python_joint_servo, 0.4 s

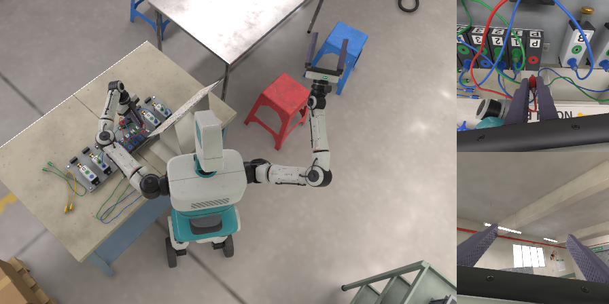R joints 38 144 -18 104 -16 -25 -14, 382 -535 862, 74 -25 62, -13 -96 -23, 128. L joints 88 38 -90 54 114 -102 -112, 513 267 147, -34 -33 -88, 76 -65 -5, 14. Torso joints 389. Base. Camera -562 187 1995, 41 -18 -90, -19 -98 10
right.servo_j([0.667, 2.518, -0.306, 1.811, -0.275, -0.432, -0.237])
right.gripper.move(0.128)
left.servo_j([1.534, 0.658, -1.566, 0.936, 1.988, -1.783, -1.949])
left.gripper.move(0.014)
torso.move(0.389)
base.move(0.000, 0.000, 0.000)

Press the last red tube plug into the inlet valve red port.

right.servo_j([0.667, 2.518, -0.306, 1.812, -0.275, -0.433, -0.237])
left.servo_j([1.433, 0.628, -1.532, 0.812, 2.017, -1.765, -2.087])
left.gripper.move(0.000)
